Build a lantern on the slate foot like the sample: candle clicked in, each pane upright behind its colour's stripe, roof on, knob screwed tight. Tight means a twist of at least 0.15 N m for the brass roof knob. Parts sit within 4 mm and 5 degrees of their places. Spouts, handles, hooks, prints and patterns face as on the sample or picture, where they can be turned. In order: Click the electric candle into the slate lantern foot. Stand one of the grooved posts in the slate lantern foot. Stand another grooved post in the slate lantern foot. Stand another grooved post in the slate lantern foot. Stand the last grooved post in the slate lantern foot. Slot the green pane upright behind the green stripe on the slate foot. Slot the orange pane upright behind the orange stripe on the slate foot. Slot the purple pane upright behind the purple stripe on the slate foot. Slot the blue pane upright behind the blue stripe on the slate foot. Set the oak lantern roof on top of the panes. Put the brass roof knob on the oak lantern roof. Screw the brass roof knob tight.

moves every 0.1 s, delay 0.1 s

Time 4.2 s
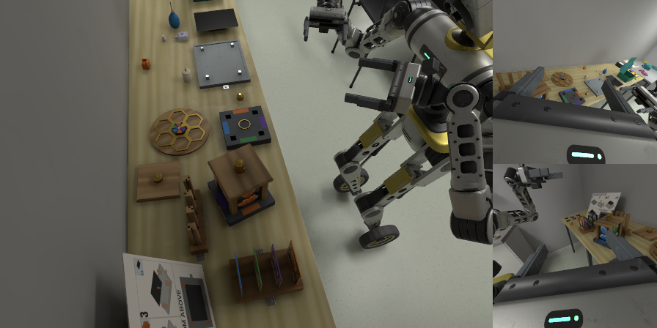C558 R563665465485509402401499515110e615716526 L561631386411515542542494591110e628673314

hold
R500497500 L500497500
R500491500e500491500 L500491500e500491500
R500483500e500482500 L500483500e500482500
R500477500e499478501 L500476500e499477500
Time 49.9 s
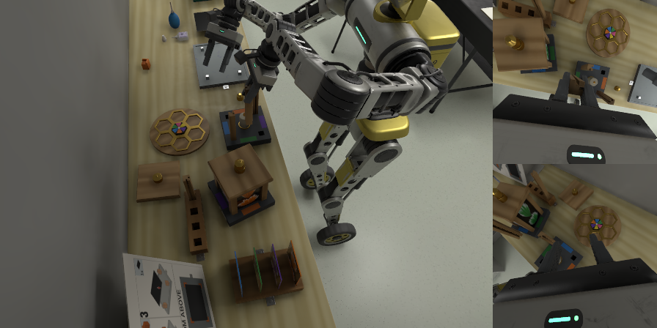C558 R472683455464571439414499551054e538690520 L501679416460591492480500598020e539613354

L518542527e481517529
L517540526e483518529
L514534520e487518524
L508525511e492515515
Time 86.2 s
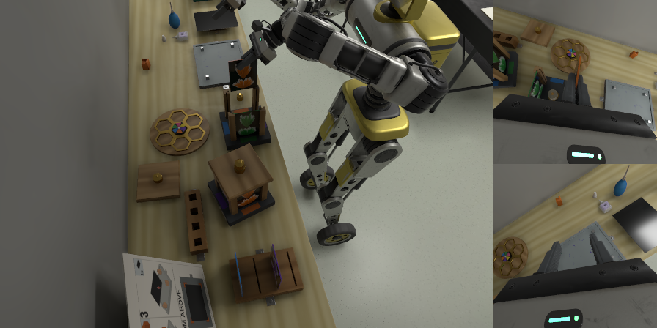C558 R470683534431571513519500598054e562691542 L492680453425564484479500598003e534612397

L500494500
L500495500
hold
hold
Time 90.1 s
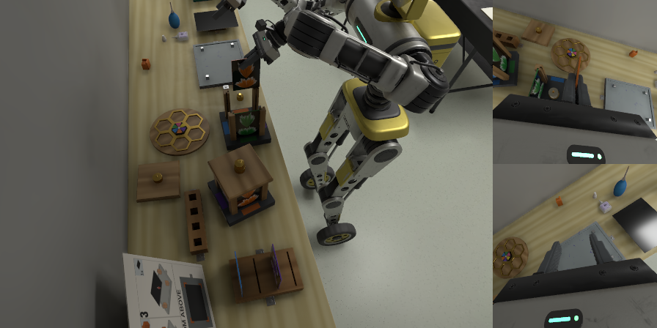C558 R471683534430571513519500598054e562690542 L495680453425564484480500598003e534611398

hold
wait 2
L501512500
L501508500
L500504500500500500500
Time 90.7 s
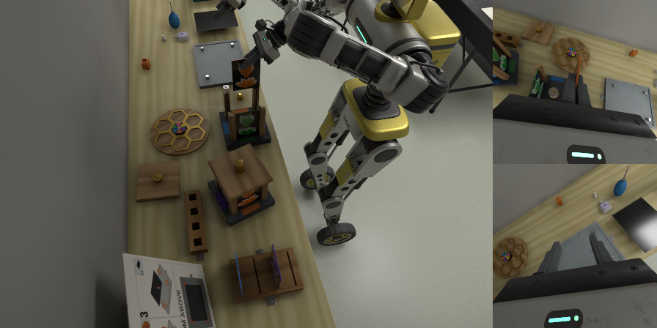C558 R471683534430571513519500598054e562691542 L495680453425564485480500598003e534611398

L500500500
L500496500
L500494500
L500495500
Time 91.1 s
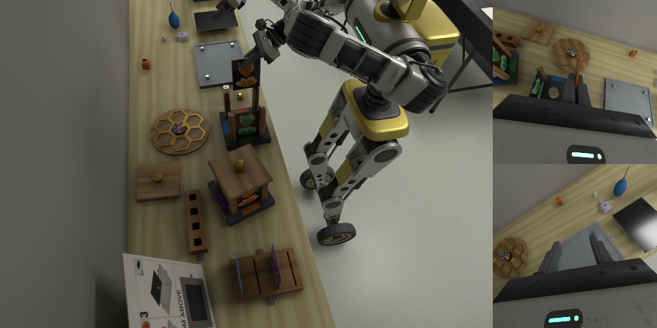C558 R470683534431571513519500598054e562691542 L495678453425564485480500598003e534610398

hold
hold
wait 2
L501504501
L503508502499501500500
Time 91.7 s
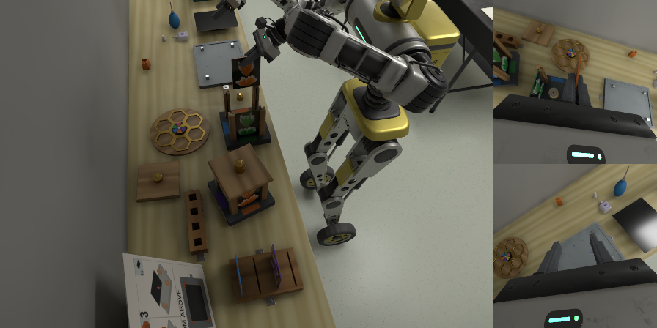C558 R470683534430571513519500598054e562691542 L495678454425564484480500598003e534611398

L502509501
L501508501
L501512500
L501514500
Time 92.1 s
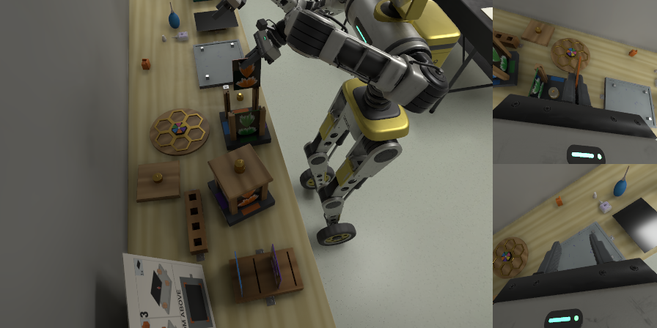C558 R471683534430571513519500598054e562690542 L495679454424563485480500598003e534611398

L501515500
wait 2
L501512500
L501508500
L501504500
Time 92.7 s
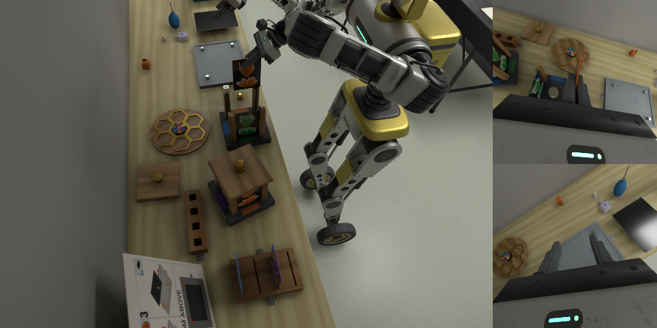C558 R471683534430571513519500598054e562691542 L495679454424564485480500598003e534611398

L501500500
L500497500
L500494500
L500494500
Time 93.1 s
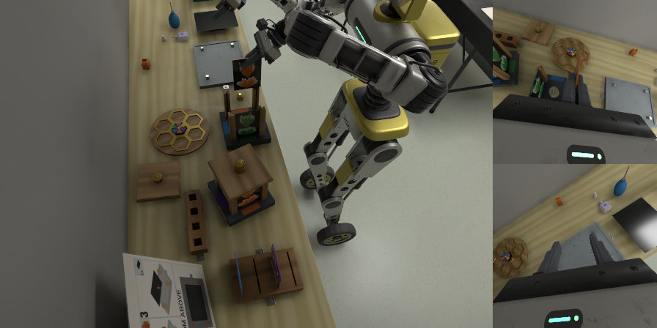C558 R470683534431571513519500598054e562691542 L495679454425564485481501598003e534611398

hold
hold
hold
hold
L499504499e501499502
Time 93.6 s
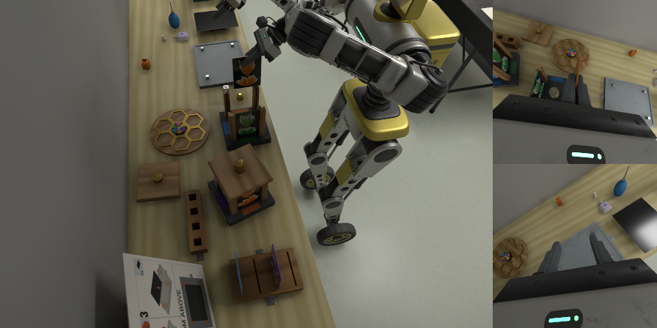C558 R470683534430571513519500598054e562691542 L495678454425564485481501598003e535610398

L499508499501499500500
L499509499
L500509500
L501512500
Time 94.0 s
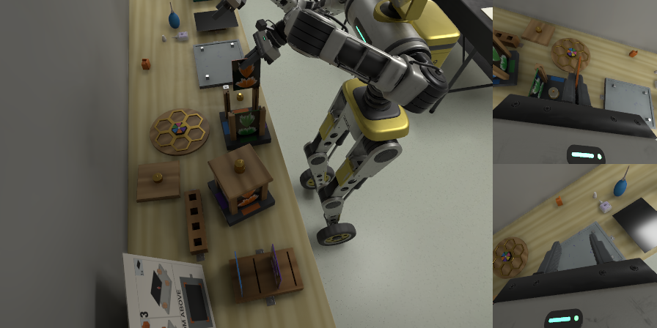C558 R471683534430571513519500598054e562691542 L495680453424564484479500598003e534611398

L501514500
L501515500
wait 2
L501512500
L501508500
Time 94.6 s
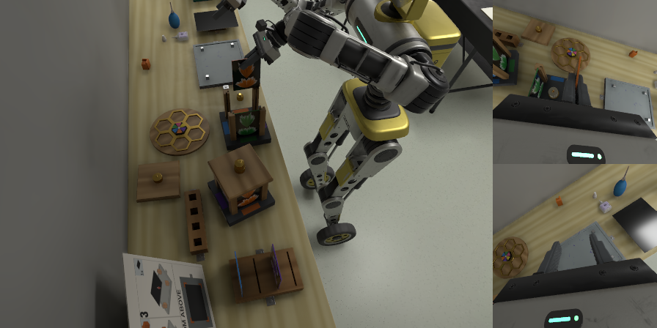C558 R471683534430571513519500598054e562691542 L495680453425564485479499598003e534611398

L500504500
L500500500
L500496500
L500494500
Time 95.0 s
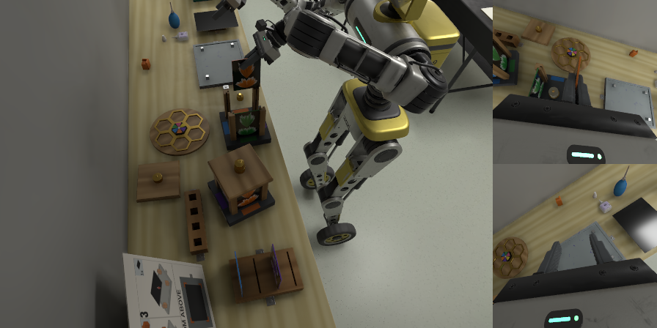C558 R470683534431571513519500598054e562691542 L495679453425564484480500598003e535611398

L501495500
hold
hold
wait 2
L498504500
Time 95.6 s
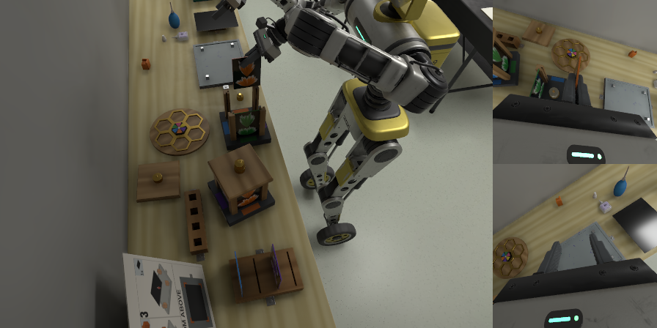C558 R470683534430571513519500598054e562691542 L495678453425564484480500598003e535610398

L497508501
L498509501
L500508501
L501511500
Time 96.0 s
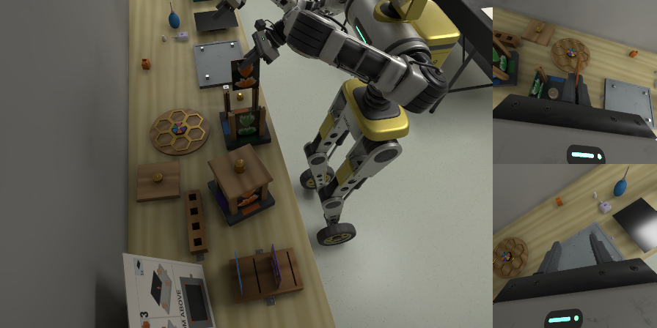C558 R471683534430571513519500598054e562691542 L494680454425564484480500598003e534611398

L500514500
L500515500
hold
hold
L501511500
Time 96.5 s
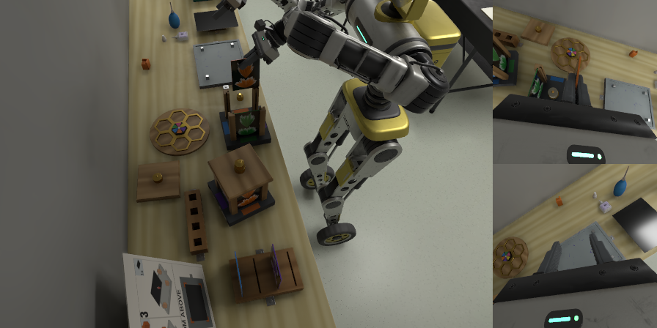C558 R471683534430571513519500598054e562691542 L494680454425564485479499598003e534612398

L501508500
L500504500
L500500500
L500496500
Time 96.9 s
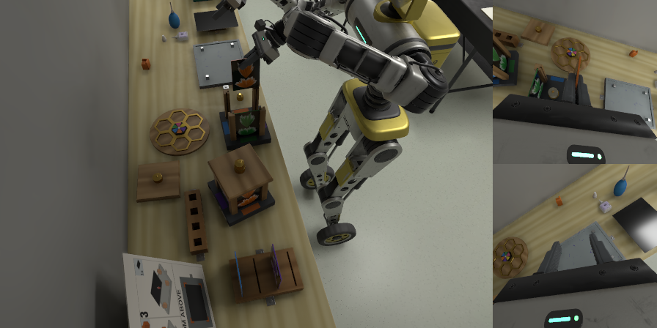C558 R470683534431571513519500598054e562691542 L494680453425564484480500598003e534611398

L500494500
L500495500
hold
hold
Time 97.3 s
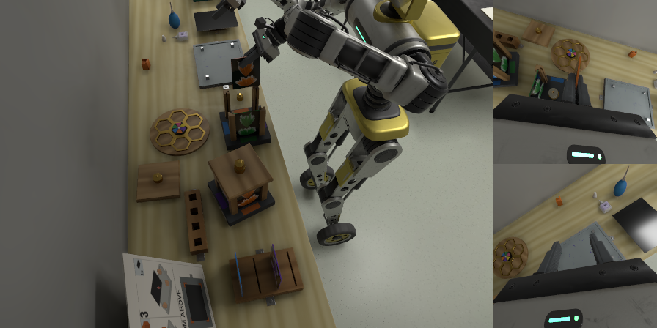C558 R470683534430571513519500598054e562691542 L494678454425564484480500598003e535610398

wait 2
L501504501
L502508501
L501509501
L500508501
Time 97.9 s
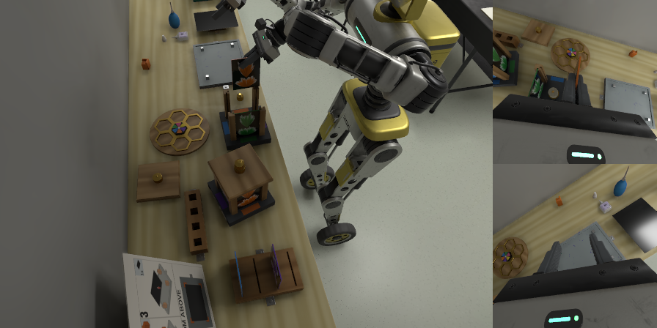C558 R470683534430571513519500598054e562691542 L495680454424564484480500598003e534611398

L501512501
L501514501
L501515500
hold
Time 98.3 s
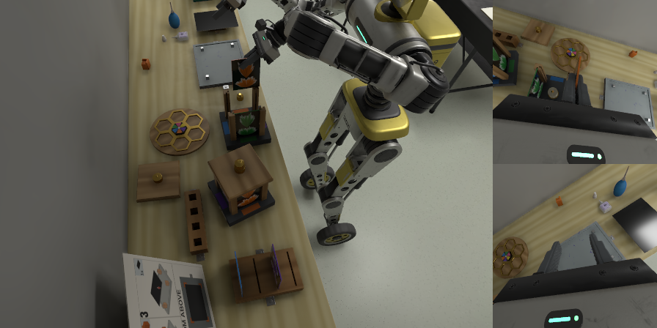C558 R471683534430571513519500598054e562691542 L495680454425564484479499598003e534612398

hold
L501512500499501500500
L501508500
L500504500
L500500500e502496502
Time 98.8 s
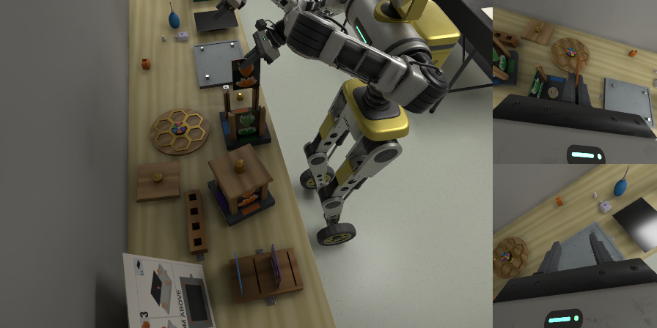C558 R470683534430571513519500598054e562691542 L495680454425564485480500598003e534612398

L500497500
L500494501
L500494500
hold
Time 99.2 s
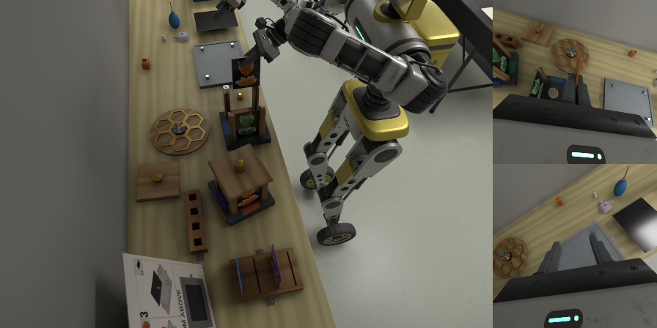C558 R470683534431571513519500598054e562691542 L495678454424564485480500598003e535610398

L500500500
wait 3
L502503500
L504506500
L503507500
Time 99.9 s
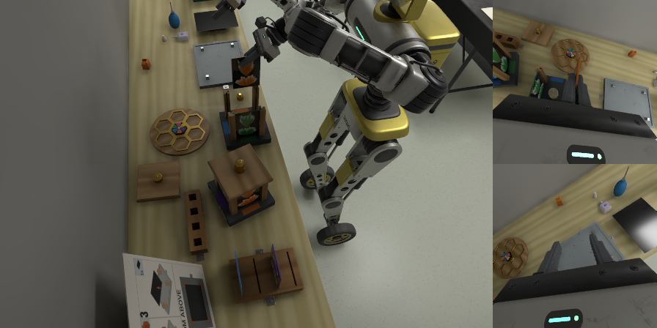C558 R470683534430571513519500598054e562691542 L495679454424564485480500598003e535610398

L501506500
L501507500500500499500
L501510501
L500512501
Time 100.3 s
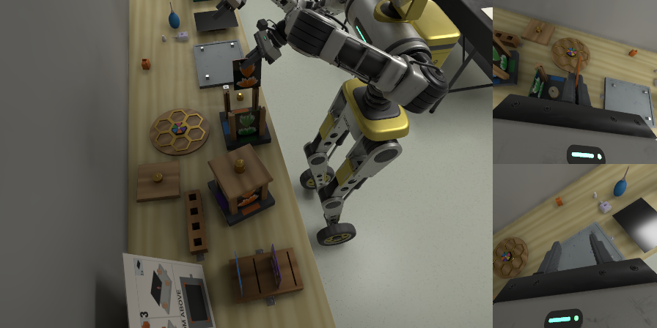C558 R471683534430571513519500598054e562691542 L496680454425564485480500598003e534611399

L501514500
L501515500
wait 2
L501512500
L501508500
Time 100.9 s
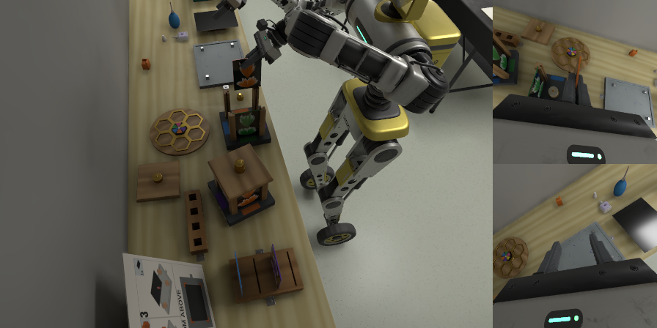C558 R471683534430571513519500598054e562691542 L496680454425564485480500598003e534611398

L500504500
L500500500
L500496500
L500494500
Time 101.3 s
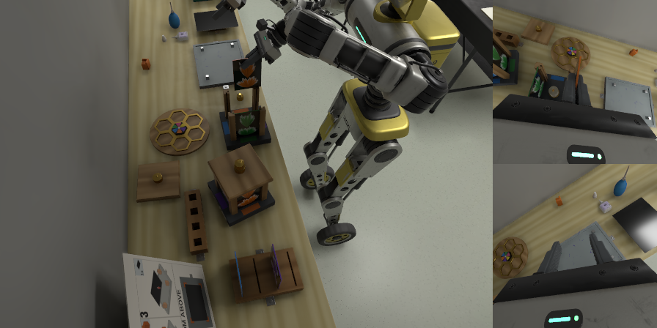C558 R470683534431571513519500598054e562691542 L496679454425564485480500598003e535611398

L500495500
hold
hold
hold
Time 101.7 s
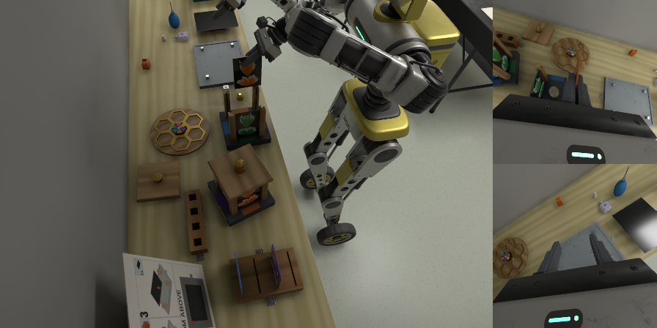C558 R470683534430571513519500598054e562691542 L496678454425564485480500598003e535610398

hold
L499503499
L498505498
L498506498500500501500
L499507499
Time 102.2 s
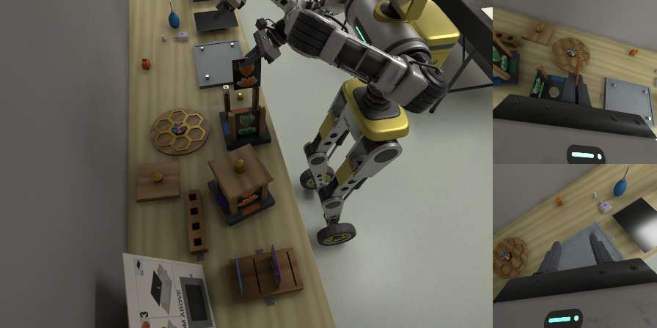C558 R470683534431571513519500598054e562691542 L495680453425564484480500598003e534611398

L500507500
L501510500
L500512500
L500515500
hold
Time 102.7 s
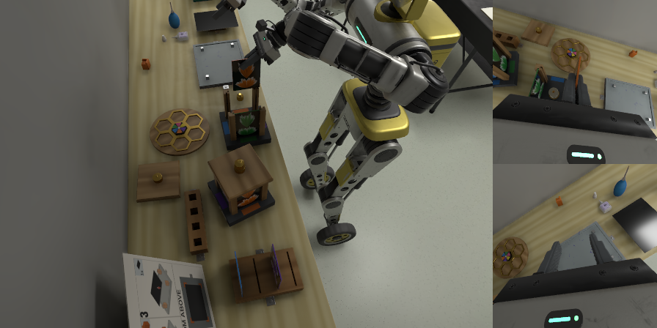C558 R471683534430571513519500598054e562691542 L495680453424564485480500598003e534611398

L501515500
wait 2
L501512500
L501508500
L500504500
L500500500
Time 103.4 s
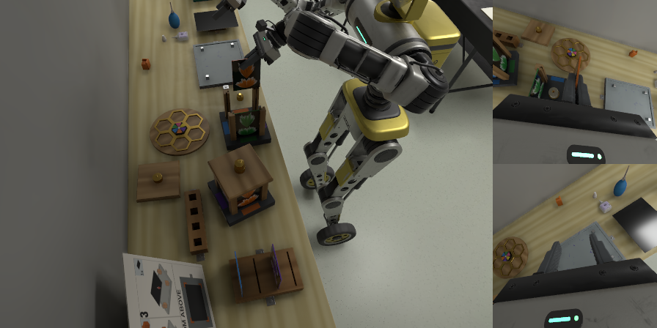C558 R470683534430571513519500598054e562691542 L495680453424564485480500598003e534611398

L500497500
L500494501
L500494500
hold
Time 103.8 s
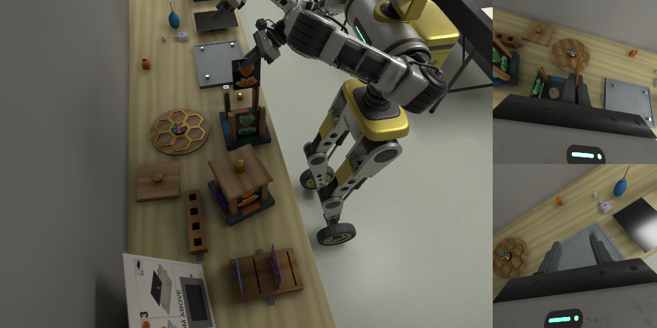C558 R470683534431571513519500598054e562691542 L495678453424564485480500598003e535610397

L500500500
hold
hold
hold
L501504500
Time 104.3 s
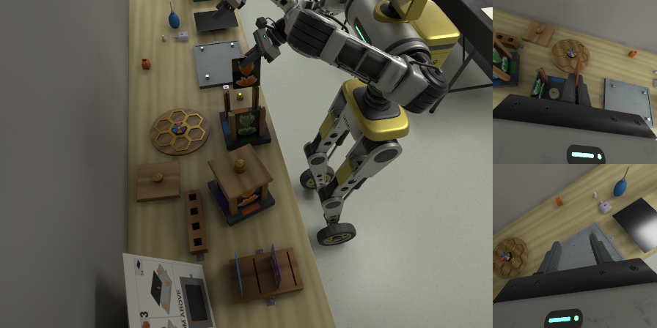C558 R470683534430571513519500598054e562691542 L495678453424564485480500598003e535610397

L501508500
L501509500
L500509500e500502503
L501512500500500499500
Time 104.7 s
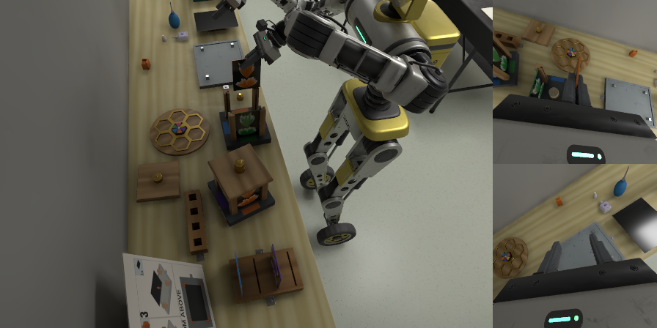C558 R471683534430571513519500598054e562691542 L495679453424563485480500598003e534611398

L501514500
L501515501
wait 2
L501512500
L501508500
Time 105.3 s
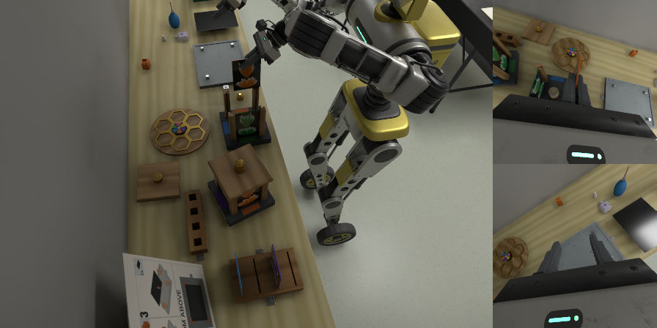C558 R471683534430571513519500598054e562691542 L495680453425564485480500598003e534611398

L500504500500500500500
L500500500
L501496501
L501494501
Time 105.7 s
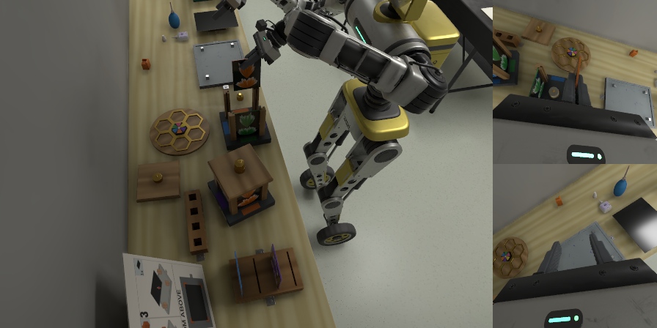C558 R470683534431571513519500598054e562691542 L495679453425564485480500598003e535611398

L500495500
hold
hold
hold
hold
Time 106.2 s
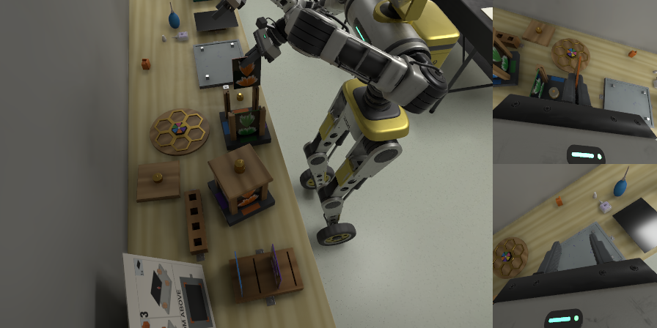C558 R470683534430571513519500598054e562691542 L495678453425564485480500598003e535610398

L495500499
L490501498
L487501497500501500500
L488500498
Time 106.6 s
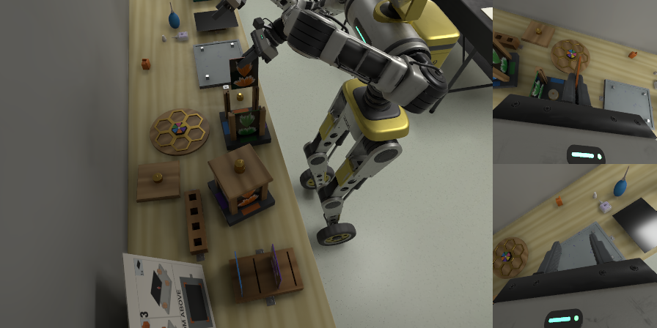C558 R470683534431571513519500598054e562691542 L491678452425564485480500598003e534611396

L493500499
hold
hold
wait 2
L500503500
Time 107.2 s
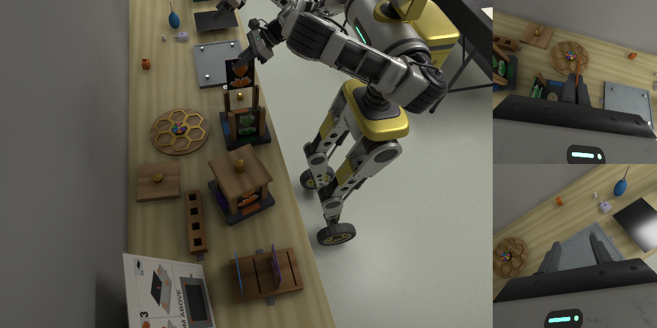C558 R470683534431571513519500598054e562691542 L490678452425564485481500598003e534611396

L500507500499500500500
L500509500
L500507500
L500504500
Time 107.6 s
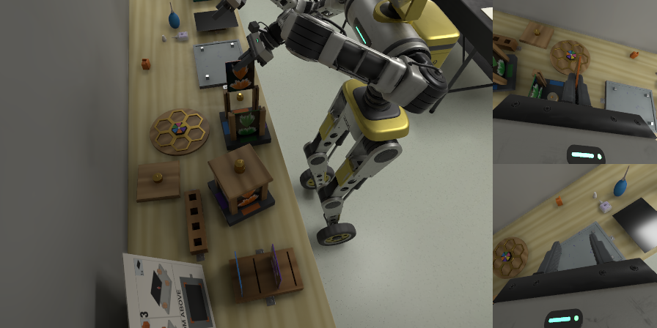C558 R470683534431571513519500598054e562691542 L490681452425564485481501598003e534613397

hold
hold
hold
L500506500
L500514500
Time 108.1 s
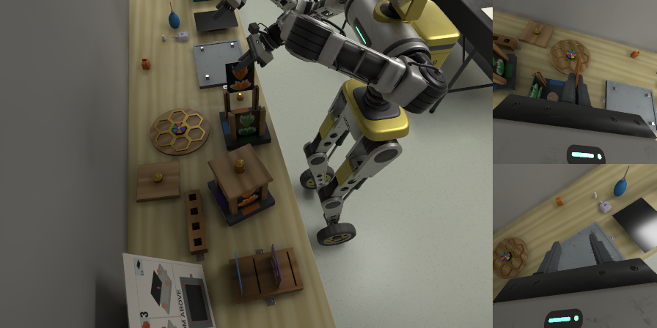C558 R470683534430571513519500598054e562691542 L490682452425564485481501598003e533613397

L500523500e493521501
L500529500e490533498
L500532500e491537498
L500532500e495529501
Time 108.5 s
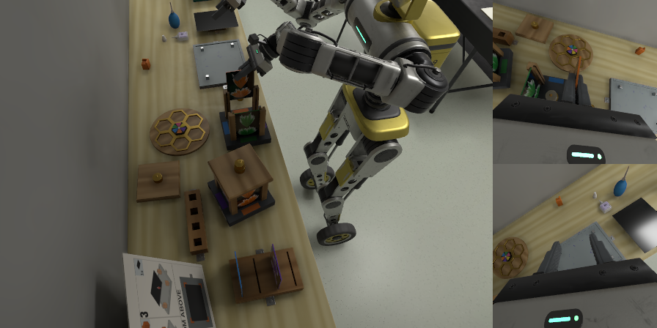C558 R470683534430571513519500598054e562691542 L490694453425564484480501598003e530625397

L501532500e496532499
L501532500e497532499
L500529500e499524502
L500524500e501515506
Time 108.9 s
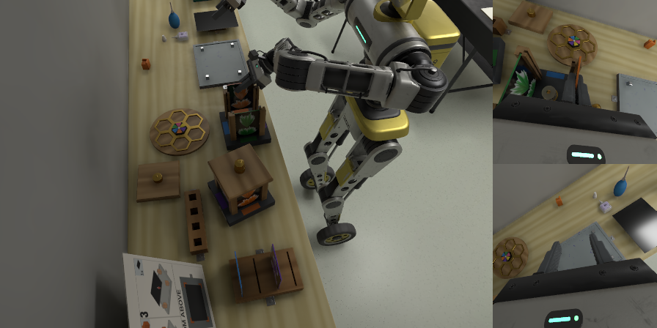C558 R470683534430571513519500598054e562690542 L490708452424564485480500598003e529638398

L500518501e501512504
L499512500e500514498
Le500509498
L500503499
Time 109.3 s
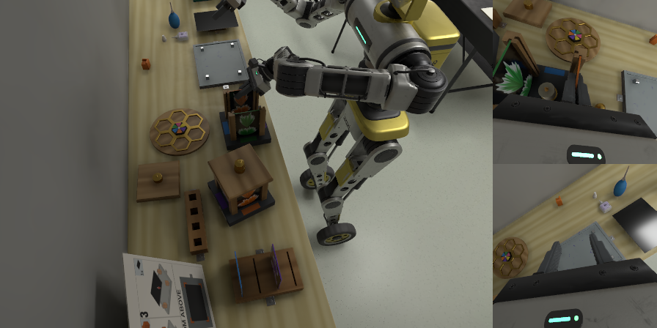C558 R471683534431571513519500598054e562691542 L490713453424563485480500598003e529643398

hold
Le500506498
hold
hold
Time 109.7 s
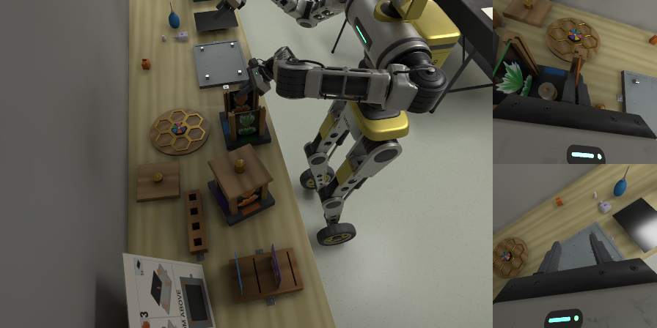C558 R470683534430571513519500598054e562690542 L490713453424563485481500598003e529644398

hold
L500503500500500499530
hold
L499501499
